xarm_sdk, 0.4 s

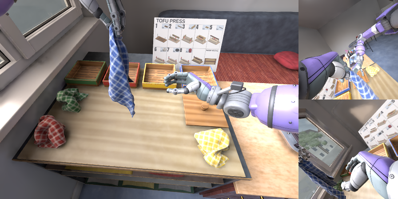R 506 -69 225, -8 99 -9, 100 8 0, 40, tips 15 19 124, 21 74 125, 4 75 126, -13 74 121. L 511 85 402, -9 -34 -94, 0 94 -34, 0, tips 14 -47 124, 22 -52 126, 4 -50 127, -13 -47 122. Base. Head 0 50. Camera 172 0 541, 64 0 -77, 0 -100 0
right.set_servo_cartesian([505.8, -69.1, 225.0, -179.4, -84.6, 94.2])
right.set_gripper_position(358)
right.move_thumb(15.5, 19.0, 124.3)
right.move_index(21.4, 74.2, 125.4)
right.move_middle(4.3, 74.7, 125.5)
right.move_ring(-12.9, 74.5, 121.3)
left.set_servo_cartesian([510.7, 84.9, 402.4, -159.8, -4.9, 178.3])
left.set_gripper_position(0)
left.move_thumb(13.6, -47.0, 124.3)
left.move_index(21.9, -51.9, 125.8)
left.move_middle(3.9, -50.0, 126.9)
left.move_ring(-12.7, -47.1, 121.9)
base.move(0.0, 0.0, 0.0)
head.move(0.1, 50.0)

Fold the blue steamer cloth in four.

right.set_gripper_position(359)
right.move_thumb(15.3, 18.5, 124.3)
right.move_index(21.4, 74.1, 125.5)
right.move_middle(3.9, 75.0, 125.2)
right.move_ring(-13.2, 74.0, 121.8)
left.set_servo_cartesian([510.7, 84.9, 402.4, -159.8, -4.8, 178.2])
left.move_thumb(21.3, -90.2, 98.0)
left.move_index(18.5, -26.5, 112.3)
left.move_middle(5.6, -34.0, 117.9)
head.move(0.0, 50.0)
